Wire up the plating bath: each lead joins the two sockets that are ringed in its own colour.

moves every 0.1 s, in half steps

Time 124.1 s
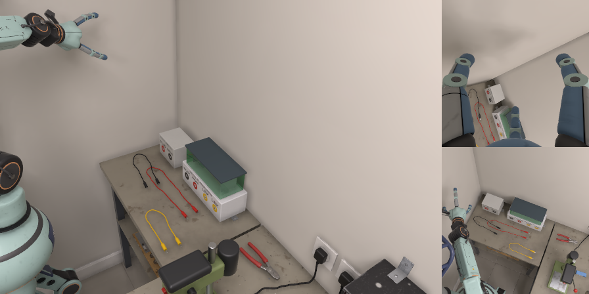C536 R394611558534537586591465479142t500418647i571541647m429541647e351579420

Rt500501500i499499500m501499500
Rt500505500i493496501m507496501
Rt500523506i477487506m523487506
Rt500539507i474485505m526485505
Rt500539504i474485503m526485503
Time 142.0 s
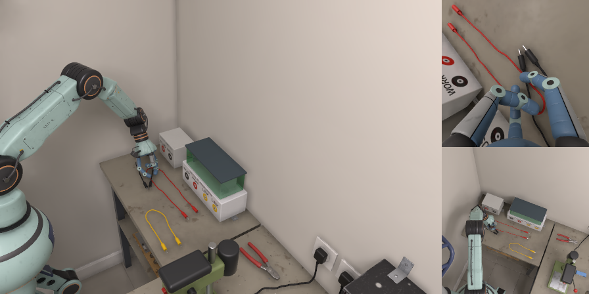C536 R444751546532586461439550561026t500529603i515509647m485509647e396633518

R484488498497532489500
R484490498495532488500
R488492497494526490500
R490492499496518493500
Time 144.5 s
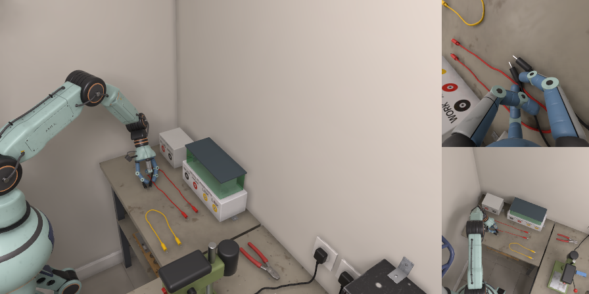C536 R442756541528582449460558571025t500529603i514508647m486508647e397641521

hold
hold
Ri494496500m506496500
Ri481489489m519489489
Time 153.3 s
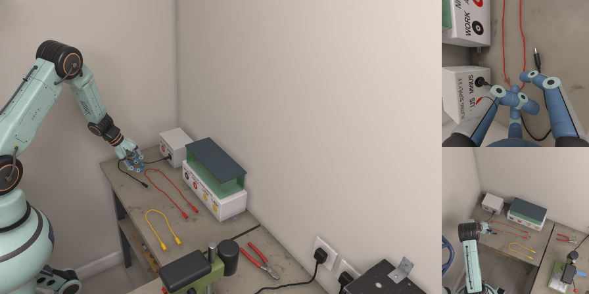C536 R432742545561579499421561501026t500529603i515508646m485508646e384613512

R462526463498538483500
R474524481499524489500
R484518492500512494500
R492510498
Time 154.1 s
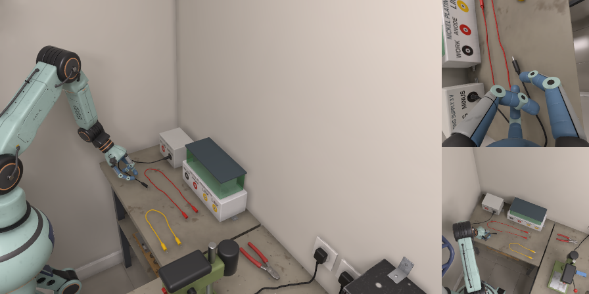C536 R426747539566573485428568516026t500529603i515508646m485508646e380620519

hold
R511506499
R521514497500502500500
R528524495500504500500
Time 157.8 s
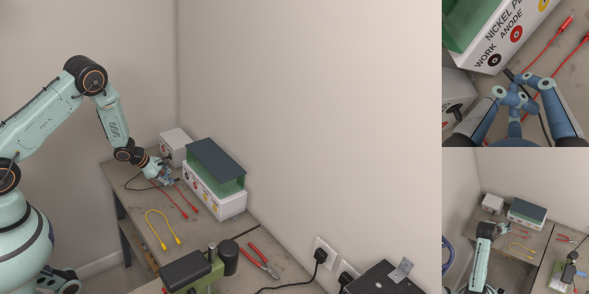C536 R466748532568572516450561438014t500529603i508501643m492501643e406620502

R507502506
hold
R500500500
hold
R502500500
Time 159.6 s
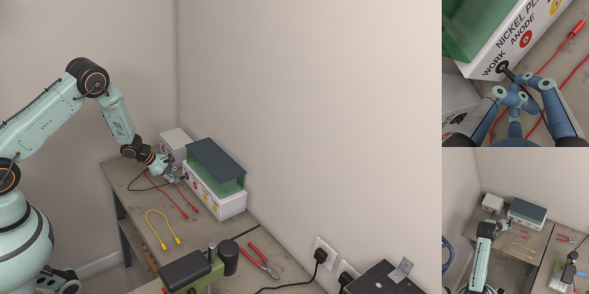C536 R471748536567573514448560439014t500529603i508502643m492502643e407622502

R514498510
R515496512
R515496512
R517494513
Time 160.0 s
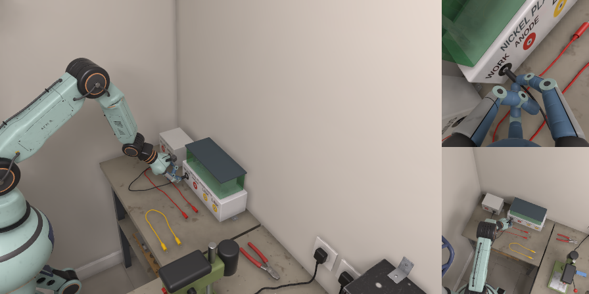C536 R473747537567573514448559439016t500529603i508506644m492506644e407623503

R519494513
R523494516t500500499m512493493
R523496516i487492491
R519496513i487492492m512493493
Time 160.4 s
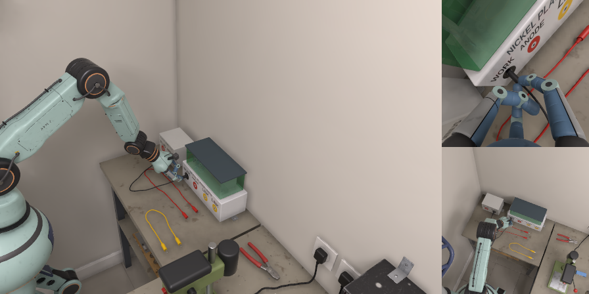C536 R474746539567573513447559439020t500529602i509510644m492510644e407623502

R516500510
R509502504
R501506496
R494510490
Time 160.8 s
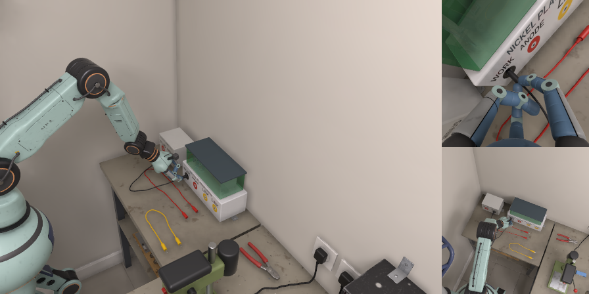C536 R474747538567573513448559439018t500529602i508508644m492508644e407622502

R489510487
Ri488497493m512498494
R495504495i489501495m511501495
Ri490502496m511503496
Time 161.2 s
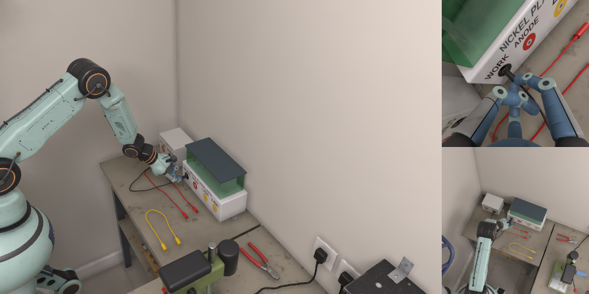C536 R473748537567572514448560439013t500529602i507502642m492502643e408623503

hold
Ri505503501m493504501
Ri511506499m489506499
hold
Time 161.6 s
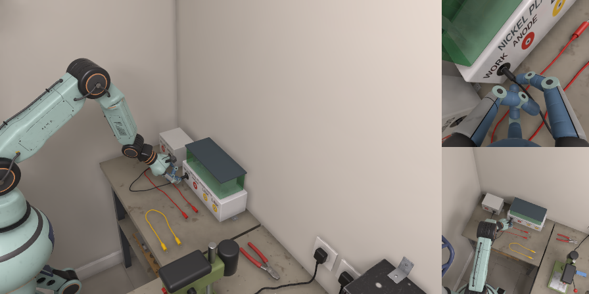C536 R472748537567573514448560439022t500529602i513505642m486506643e408623502

Ri511507500m490506500
Ri503503504m498503503
Ri498501504m502501503
Rm504499503
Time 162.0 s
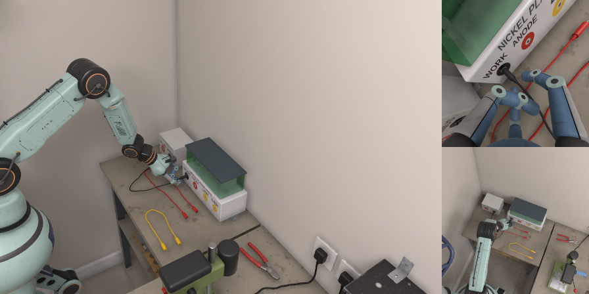C536 R472748537567573514448560439030t500529602i518509645m482509645e408623502

Ri496499501
Rm502499501
Ri499500501
Rm501500500
hold
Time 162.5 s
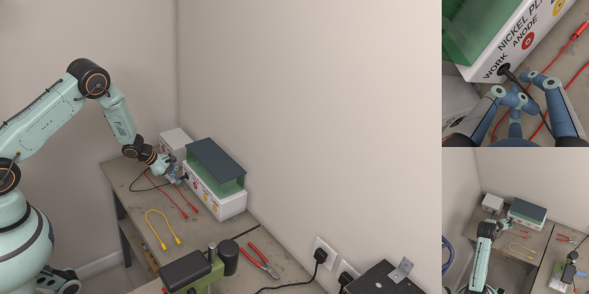C536 R472748537567573514448560439026t500529602i515509646m484508647e408623502

hold
R496484493
R492470483500504500500
R497466470507522498500
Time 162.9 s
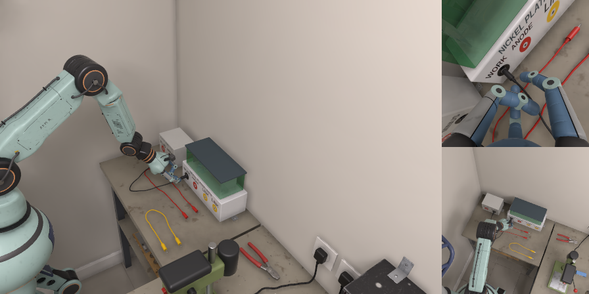C536 R471744534568572512446560441026t500529602i515509647m485509647e406620501

R508472461511544497500
R515480456516558496500
R519490457516562494500
R521500460516562494500
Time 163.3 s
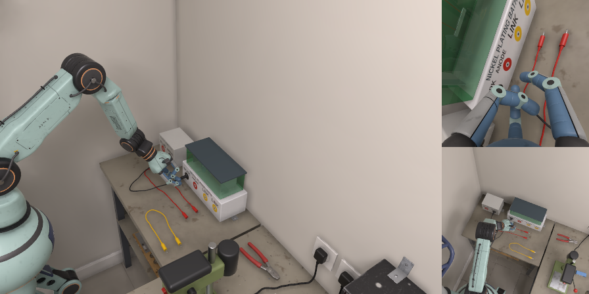C536 R475740524571570491431568475026t500529602i515509647m485509647e405618501

R522504462516562496500
R523508465516562496500
R525512465516562494500
R525516467516560494500
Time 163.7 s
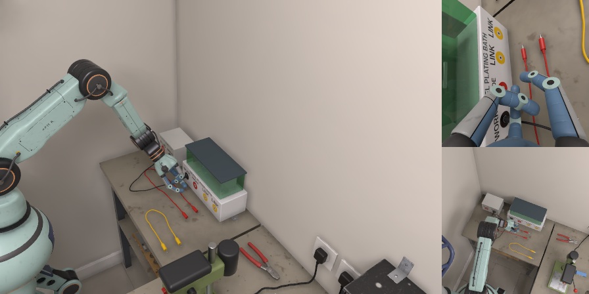C536 R480742516564570469431571516026t500529602i515509647m485509647e408624503

R524518469516558496500
R519520474515550498500
R515520481513540499500
R511516488509526498500
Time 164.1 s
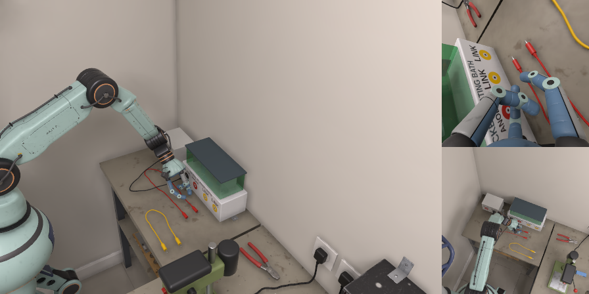C536 R484746511552573456443568546026t500529602i515509647m485509647e413631503

R508512494504514499500
R503506497
R500502498500502500500
hold
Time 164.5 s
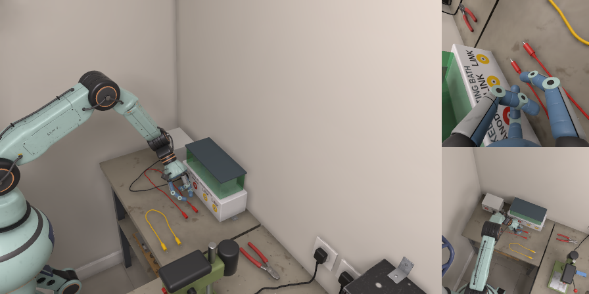C536 R484748510551573455445568549026t500529602i515509647m485509647e414633503

hold
R508506494500496500500
R514512485500492500500
R518522480500484500500
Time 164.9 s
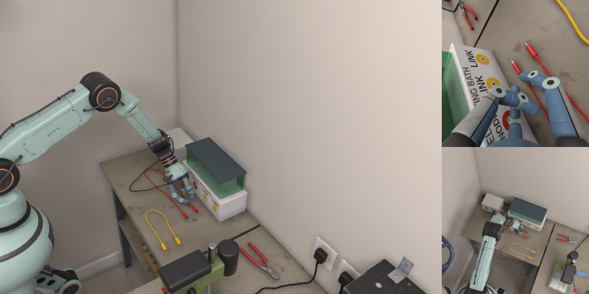C536 R486749509552573456444568547026t500529602i515509647m485509647e415633502

R520530478500478500500
R514532485500482500500
R506530491
R503522497
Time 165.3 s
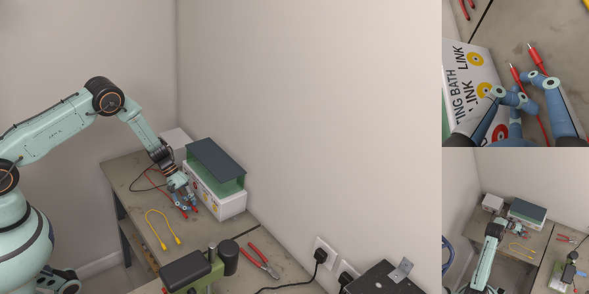C536 R489756505557573462439568540025t500529602i515508646m485508646e418636500

R502512500
R500508500m500502501
Ri500505501m499504502
Ri500507502m498507503
Ri500510502m498510503
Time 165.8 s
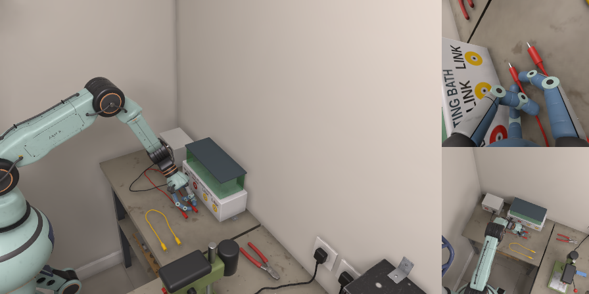C536 R489756506557573462439568540024t500529602i515507646m486506646e418637500

Ri490502501m509501500
Ri477490486m522490486
Ri480490486
Ri486495490m516494489
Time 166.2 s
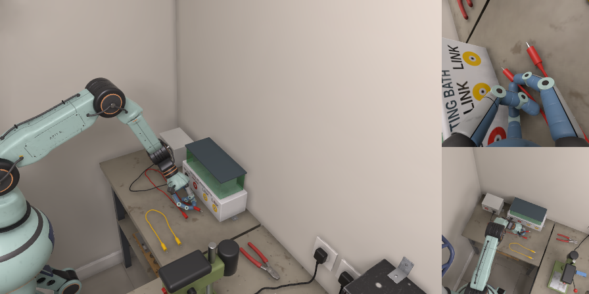C536 R489757505557573462439568540014t500529602i508499642m492500642e419637500

Ri487500493m515499492
hold
hold
Rm514499492
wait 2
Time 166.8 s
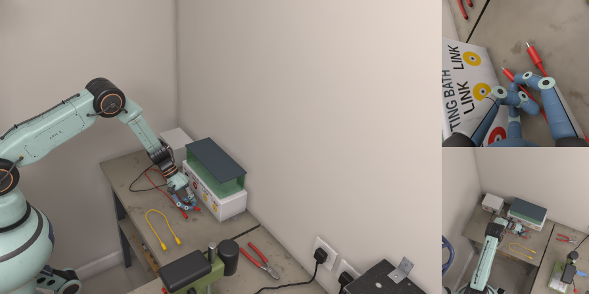C536 R489757505557573462439568540014t500529602i509501643m492501643e419637500

R498488501500498500500
R493476502498494500500
R488472507492480500500
R482474512483462502500
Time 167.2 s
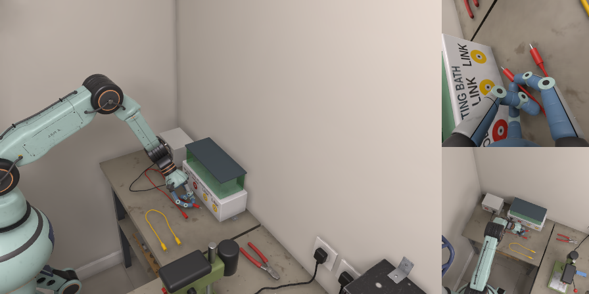C536 R488753506559572464436569534014t500529602i509501643m492501643e417633500

R481480516477452502500
R479484517475448502500
R479488519474446504500
R479490519474444504500
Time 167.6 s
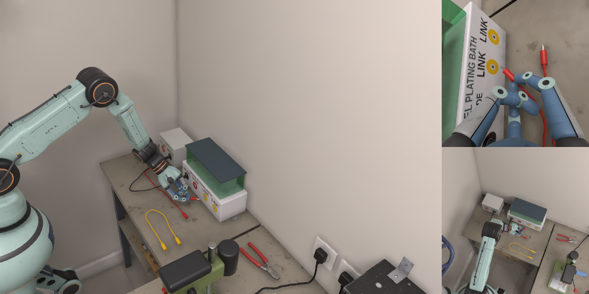C536 R484749510569568476429571495014t500529602i509501643m492501643e413628500

R481494518475446502500
R480496520477446502500
R480498520477446502500
R481498518479448501500
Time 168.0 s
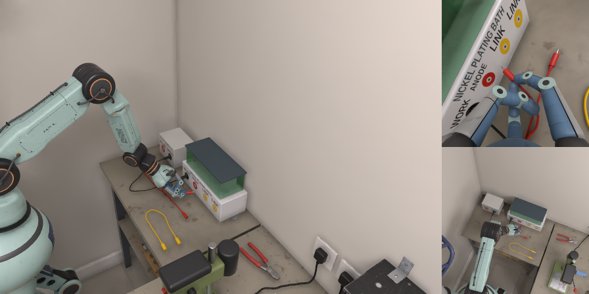C536 R479748515575566493439565455014t500529602i509501643m492501643e412625499

R486500515483456502500
R491500512487464501500
R494500507492474500500
R497500505496486501500
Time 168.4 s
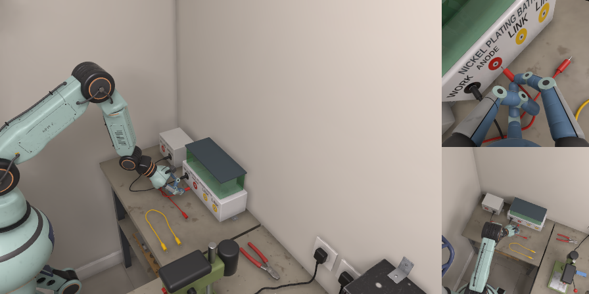C536 R477748518575566507454559433014t500529602i509501643m492501643e412623497

R500500502498494500500
hold
hold
hold
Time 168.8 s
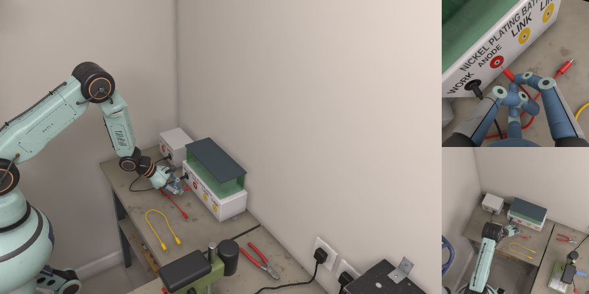C536 R477748518575566508456558432014t500529602i509501643m492501643e413623497

R507500506500504502500
R513500514500506502500
R513500514500504502500
R510500509
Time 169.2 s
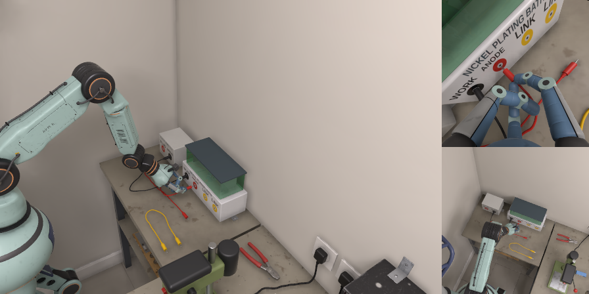C536 R479748520574567506453557433014t500529602i509501643m492501643e412624498

R507500504
R507500504
R507500506
R505500503
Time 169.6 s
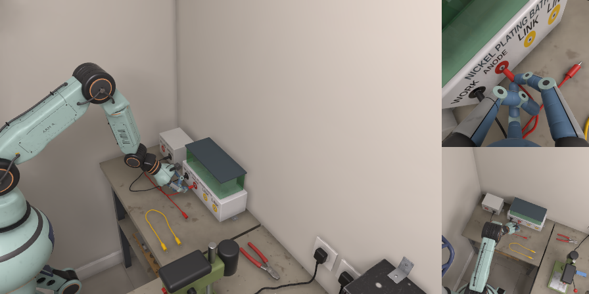C536 R481748521574567506453557433014t500529602i509501643m492501643e413624498

R503500503
hold
hold
R507500504
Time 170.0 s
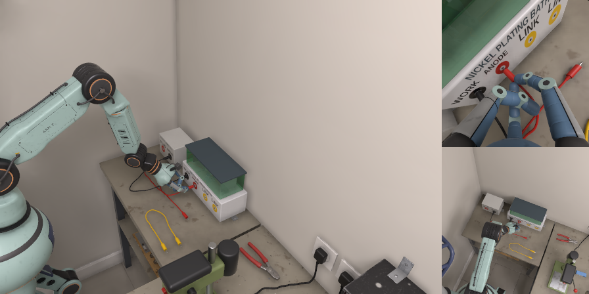C536 R481748522574567506453557433014t500529602i509502643m492502643e413624498

R513500507
R514498512
R514496512
R515494512
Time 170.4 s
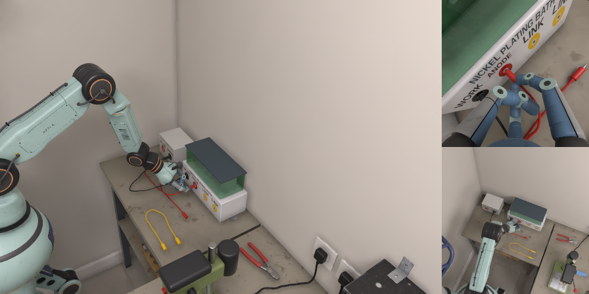C536 R483748523574567506453557433015t500529602i509504643m492505643e413625498

R519494515
R521494516
R519494515i486494492m514493491
R519496513500500498500m514492491
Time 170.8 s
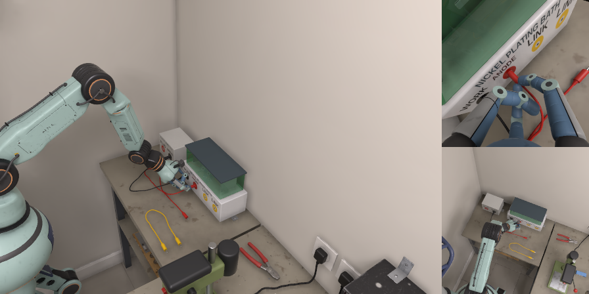C536 R484747524573568505452557433020t500529602i509509644m492510644e413625498

R516498510
R509502504
R500506498
R494508490i486492492
